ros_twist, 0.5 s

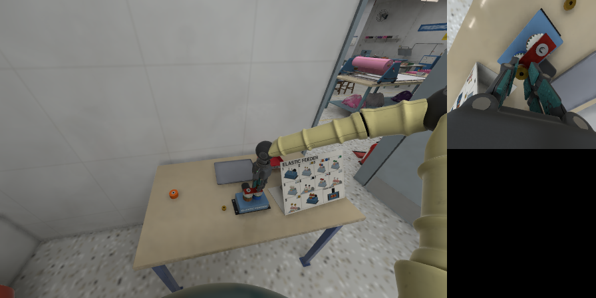R 660 -210 162, 1 -1 -100, 81 58 0, 22. Camera 138 -4 784, 81 -3 -59, -4 -100 0

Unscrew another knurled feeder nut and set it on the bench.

twist: {linear: {x: 0.000, y: 0.000, z: 0.000}, angular: {x: 0.00, y: 0.00, z: 1.92}}
gripper: {position: 0.012}
